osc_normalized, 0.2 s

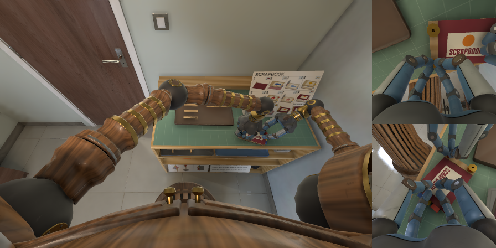R 473 -496 43, -26 72 -65, 82 -19 -54, 17, tips 0 -18 179, 18 -1 179, 0 19 179, -19 -1 179. L 481 -361 47, 0 0 -100, 38 -92 -1, 7, tips 0 13 175, 14 0 177, 1 -14 177, -16 1 177. Base. Camera 101 -6 848, 50 -1 -87, -3 -100 0

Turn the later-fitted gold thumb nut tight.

[0.000, 0.000, 0.000, 0.000, 0.000, 0.000, 0.69, 0.000, 0.000, 0.000, 0.000, 0.000, 0.000, 0.000, -0.005, -0.006, 0.000, 0.000, 0.000, -0.001, 0.001, 0.004, 0.013, 0.001, 0.581, 0.66, 0.000, 0.077, 0.028, 0.116, 0.001, 0.041, -0.003, -0.115, 0.041, -0.112, -0.002, 0.041, 0.000, 0.000, 0.000]
